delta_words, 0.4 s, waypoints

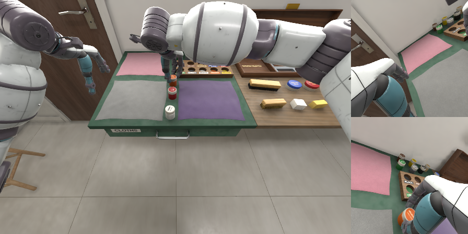R -14 363 530, 0 100 0, 51 0 86, 30, tips 21 29 153, 29 80 155, 6 80 154. L -312 321 449, 0 100 0, -2 0 -100, 119, tips 21 13 152, 30 -130 154, 6 -130 154. Base. Camera 1216, 0 79 62, 100 0 0

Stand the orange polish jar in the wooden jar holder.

R right 21 up 43 away 10 close 15t501514497i500490497m500496499 L right 0 B500500500
